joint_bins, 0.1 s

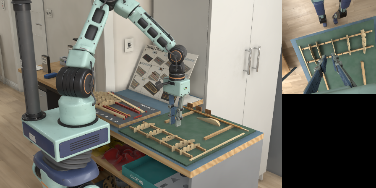R joints -30 36 -60 121 43 48 -58, 411 -132 111, 0 1 -100, -1 100 1, 21. Torso joints 430. Base. Camera -592 -1081 701, 62 72 -33, 76 -65 -1

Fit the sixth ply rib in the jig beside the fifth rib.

139 132 134 126 132 125 120 39 128 128 128 128
